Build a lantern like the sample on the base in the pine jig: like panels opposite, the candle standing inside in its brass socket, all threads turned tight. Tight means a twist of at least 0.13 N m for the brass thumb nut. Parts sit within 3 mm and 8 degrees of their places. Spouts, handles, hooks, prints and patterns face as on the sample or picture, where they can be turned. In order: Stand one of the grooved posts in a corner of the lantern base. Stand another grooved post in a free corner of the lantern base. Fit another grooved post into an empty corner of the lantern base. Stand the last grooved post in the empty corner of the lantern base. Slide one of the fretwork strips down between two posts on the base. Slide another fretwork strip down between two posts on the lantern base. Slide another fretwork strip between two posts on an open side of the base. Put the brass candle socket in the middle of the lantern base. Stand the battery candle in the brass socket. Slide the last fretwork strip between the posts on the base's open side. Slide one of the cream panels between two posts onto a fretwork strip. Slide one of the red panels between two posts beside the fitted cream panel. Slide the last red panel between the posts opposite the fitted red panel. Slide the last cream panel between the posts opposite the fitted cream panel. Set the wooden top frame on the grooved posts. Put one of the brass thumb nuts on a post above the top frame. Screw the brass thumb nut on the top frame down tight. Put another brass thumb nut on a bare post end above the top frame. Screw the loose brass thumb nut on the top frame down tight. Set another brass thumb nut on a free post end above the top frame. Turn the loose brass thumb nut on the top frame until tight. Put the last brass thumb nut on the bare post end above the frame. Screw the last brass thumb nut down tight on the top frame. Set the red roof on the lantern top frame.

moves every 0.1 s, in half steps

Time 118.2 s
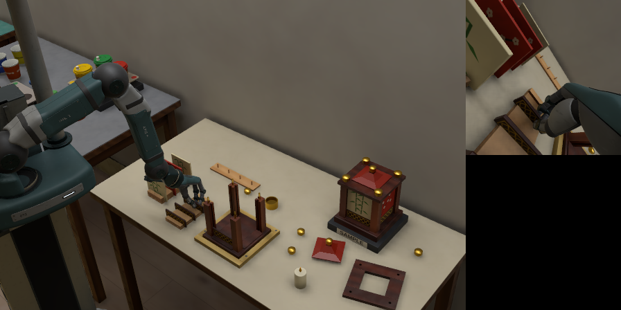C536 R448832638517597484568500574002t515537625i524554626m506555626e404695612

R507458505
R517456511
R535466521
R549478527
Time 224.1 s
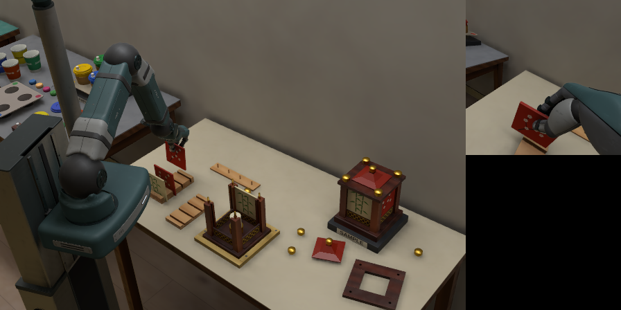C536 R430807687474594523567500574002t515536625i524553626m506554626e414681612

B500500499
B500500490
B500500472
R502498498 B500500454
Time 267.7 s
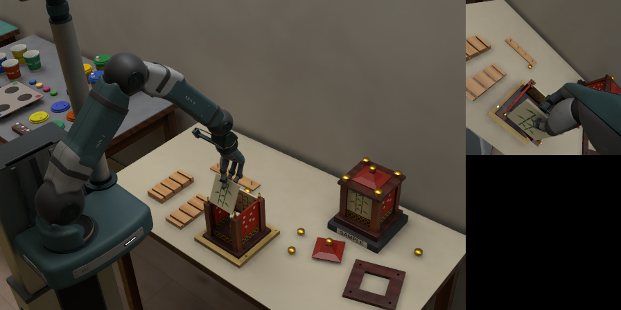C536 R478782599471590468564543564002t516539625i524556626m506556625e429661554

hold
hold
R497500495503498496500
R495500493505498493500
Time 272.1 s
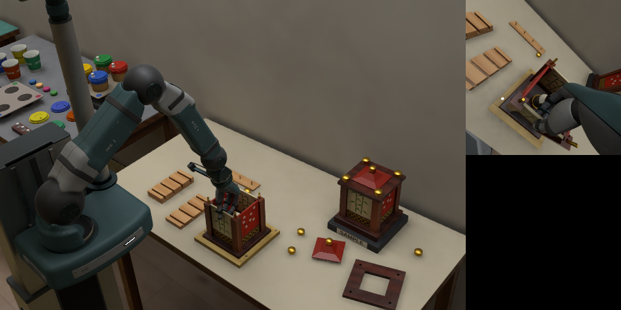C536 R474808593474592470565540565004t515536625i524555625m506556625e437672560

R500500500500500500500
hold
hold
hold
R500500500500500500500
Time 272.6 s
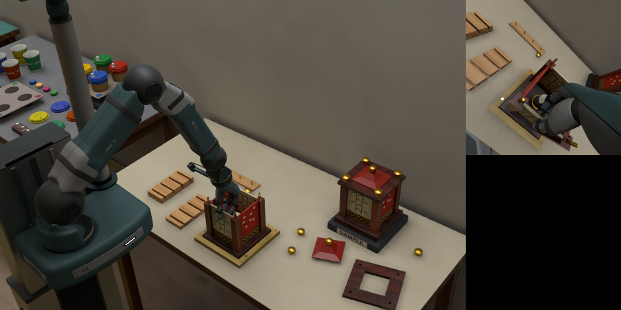C536 R474808593474592470565540565004t515536625i524555625m506556625e437672560

hold
hold
hold
R500500500500500500500
hold
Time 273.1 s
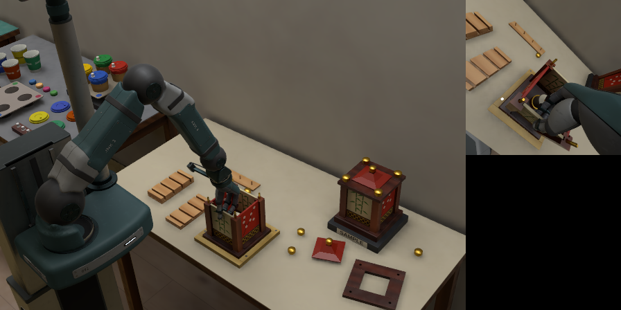C536 R474808593474592470565539565004t515536625i524555625m506556625e437671560

Rt500508498i499498500m500499500
hold
Rt500507498
R500502500t500502500i500499500m500499500
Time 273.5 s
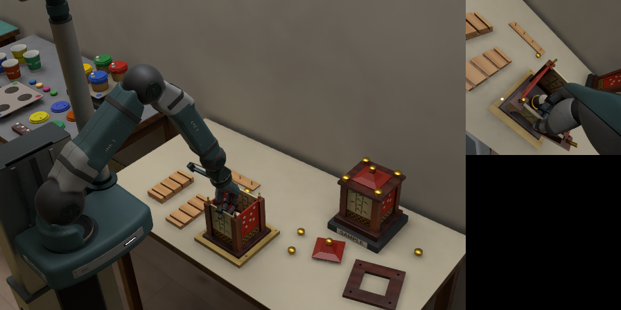C536 R473808593474592470565539565004t515536625i524555626m506556625e437671560

R498506498497500504500t500499500i500501500m500501500
Rt500497500i500503500m500503500
Rt500496499i500506499m500506500
Rt501495499i500507499m500508500
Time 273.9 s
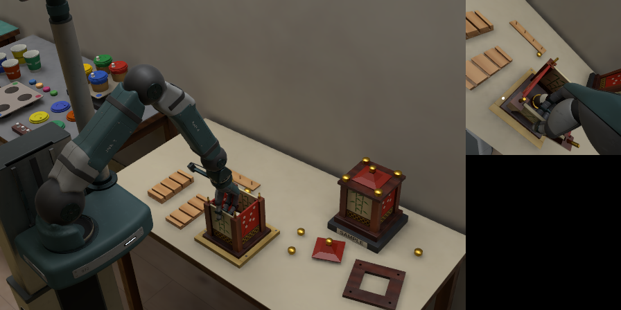C536 R473808593473591469565541564010t515533625i524558626m506559625e437672560

Rt500497499m500504500
Rt500499499i500502500m500501500
Rt500501500
Rt500501500
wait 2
R500474500
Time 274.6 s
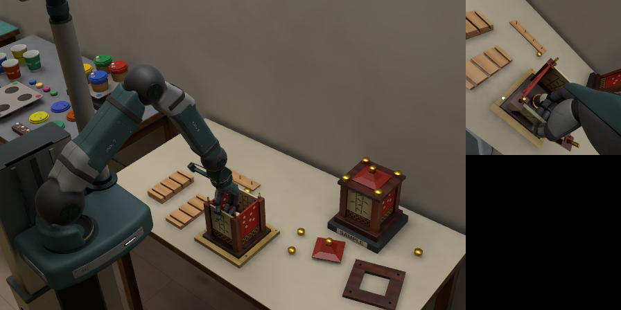C536 R473808593473591469565541564016t515531625i524562625m506563625e437672560

R500446500
R500420500
R498410498
R500424500
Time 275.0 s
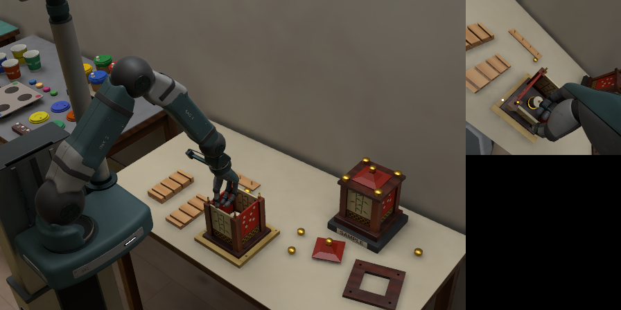C536 R473793593473591469565540564016t515531625i524562625m506563625e431663555

R500450500
R500478500
hold
R500500500
hold
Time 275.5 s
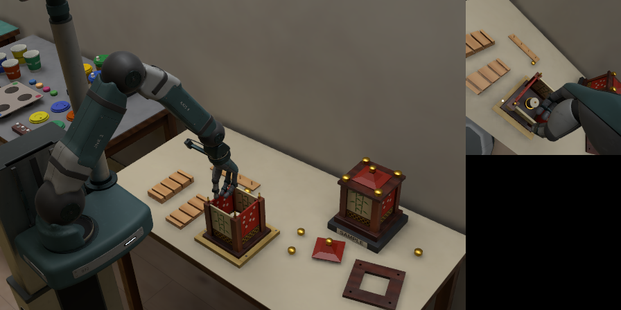C536 R473787593473591469565541564016t515531625i524562625m506563625e428659553

hold
B504500501
B511500502
B520500504
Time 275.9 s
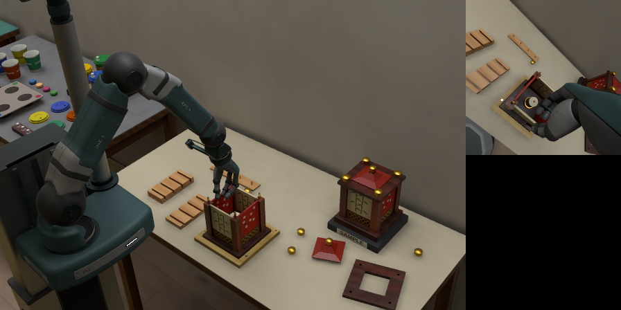C536 R475787592473591469565541565016t515531625i524562625m506563625e429659551

B528500506
R500500498 B535500508
B542500509
B549501511
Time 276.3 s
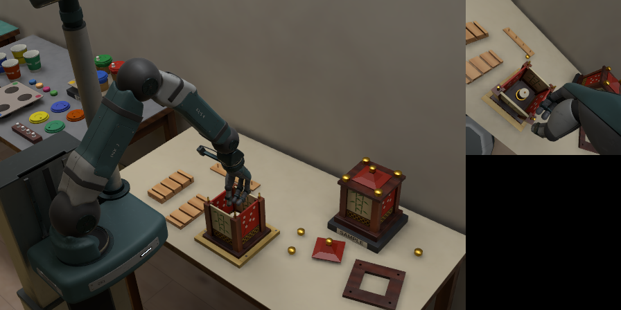C536 R484787583474591468563541566016t515531625i524562625m506563625e438659542

B555501512
B560501512
B564501512
B568501514
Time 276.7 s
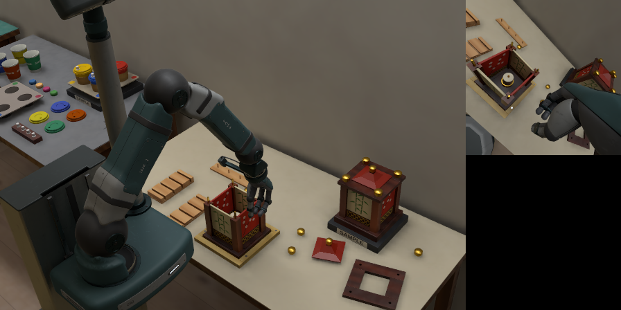C536 R498787571475591468561541568016t515531625i524562625m506563625e455659527

B571501514
B572501514
B573501515
B573501515
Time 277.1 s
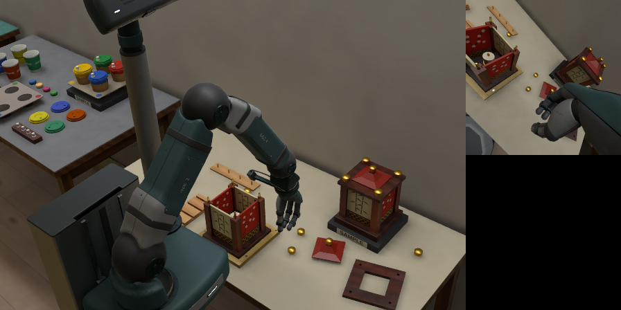C536 R521787553477591466557541571016t515531625i524562625m506563625e477659509

B572501514
B570501514
B567501514
B563501513
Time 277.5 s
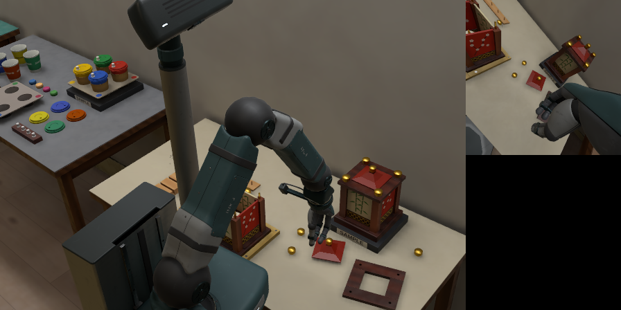C536 R538787540478591466555541573016t515531625i524562625m506563625e499659493

B559501511
B553500510
B547500509
B540500509
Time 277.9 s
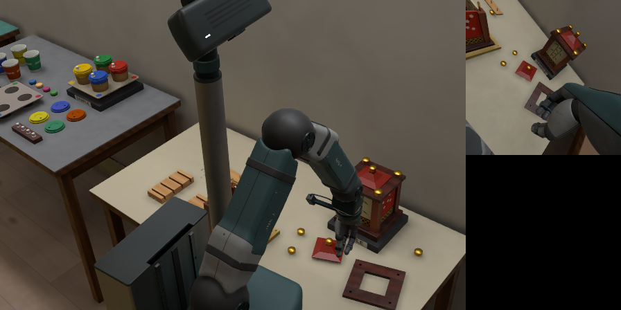C536 R556787528479591465552541575016t515531625i524562625m506563625e516659481

B533500508
B526500506
B518500504
B509500502
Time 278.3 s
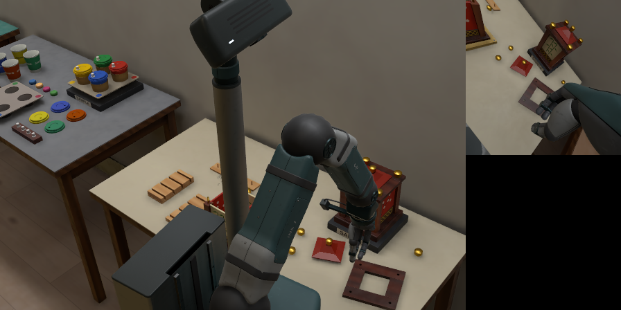C536 R563787523479591465551541576016t515531625i524562625m506563625e525659475

hold
hold
hold
hold
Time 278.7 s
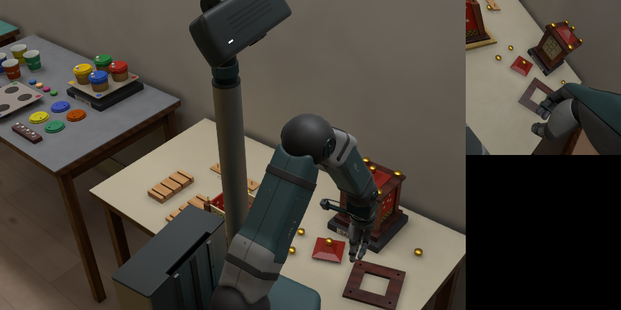C536 R563787523480591465551541576016t515531625i524562625m506563625e526659475

R510516514505498497500t500494500i500507501m500506501
R520536531507494491500t500483500i500517501m500517501
R532556545512492488500i500516500
R541566554514490484500
